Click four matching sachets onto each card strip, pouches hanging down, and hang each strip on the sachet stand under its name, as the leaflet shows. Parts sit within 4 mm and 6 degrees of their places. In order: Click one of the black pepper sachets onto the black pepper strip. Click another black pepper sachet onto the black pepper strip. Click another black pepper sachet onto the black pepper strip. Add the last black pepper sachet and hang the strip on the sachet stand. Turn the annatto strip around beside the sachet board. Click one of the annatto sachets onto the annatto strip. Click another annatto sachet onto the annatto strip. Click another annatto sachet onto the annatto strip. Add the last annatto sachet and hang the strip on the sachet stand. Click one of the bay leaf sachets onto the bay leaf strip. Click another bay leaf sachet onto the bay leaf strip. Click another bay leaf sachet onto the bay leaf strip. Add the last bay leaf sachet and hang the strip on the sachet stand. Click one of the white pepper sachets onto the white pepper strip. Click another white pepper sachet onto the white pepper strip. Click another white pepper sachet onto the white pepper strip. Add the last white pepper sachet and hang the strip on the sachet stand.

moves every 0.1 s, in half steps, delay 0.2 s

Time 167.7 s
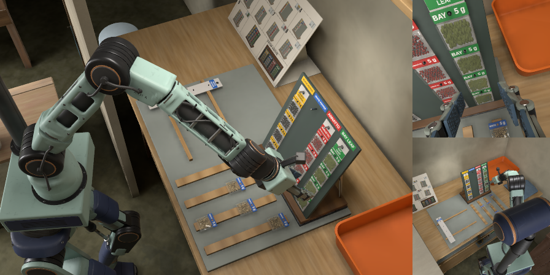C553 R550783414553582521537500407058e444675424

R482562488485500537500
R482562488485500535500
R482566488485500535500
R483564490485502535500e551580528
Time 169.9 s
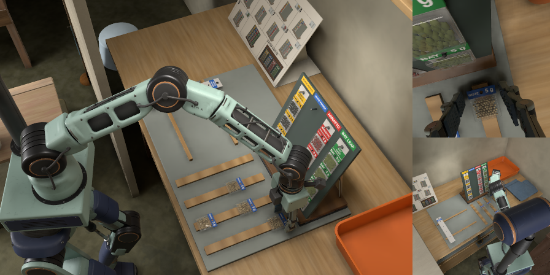C553 R542817410500600500538500408058e468709438

hold
hold
hold
hold
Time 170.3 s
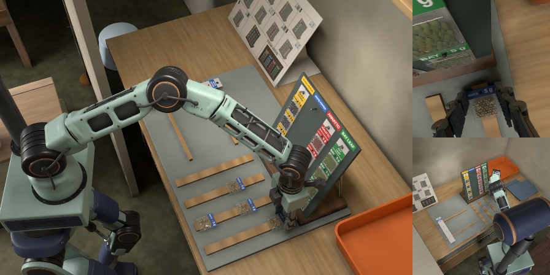C553 R542817410500600500538500408043e468709438

R497498503
R487486514
R473474529
R454474550
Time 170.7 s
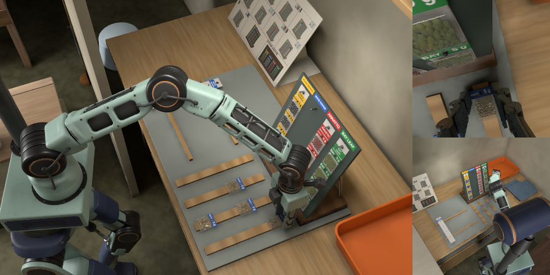C553 R542816410500600500538500408036e468709438

R438480568
R427486579e447448558
R426488582e444454557
R428490581
